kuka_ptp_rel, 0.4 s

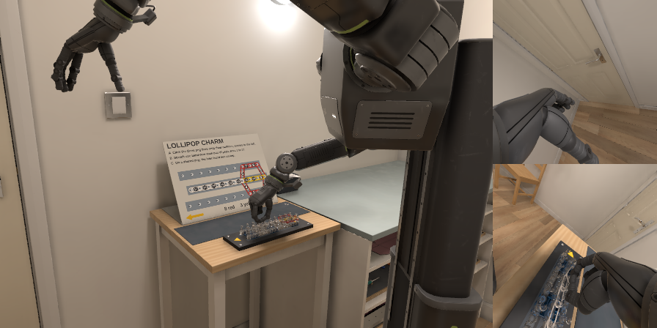R joints -45 37 11 117 57 -40 -36, 267 -317 42, 0 0 -100, 85 52 0, 0, tips 17 35 91, 20 44 93, 6 38 53, -9 36 47, -19 35 43. L joints 123 28 -112 98 83 -67 72, 569 71 460, 0 0 -100, -100 0 0, 81, tips 13 10 103, 18 -89 104, 3 -89 105, -11 -90 102, -24 -88 86. Torso joints 859. Base. Camera 238 682 466, 7 -97 -23, -100 -8 1

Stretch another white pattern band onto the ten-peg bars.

R: PTP_REL {A1 0.46, A2 -7.26, A3 1.16, A4 1.65, A5 -9.19, A6 -1.30, A7 7.72}
R: SET_thumb({thumb_x -0.6, thumb_y -0.1, thumb_z -0.1})
L: PTP_REL {A1 -0.04, A2 -0.08, A3 0.00, A4 -0.09, A5 0.01, A6 0.01, A7 -0.02}
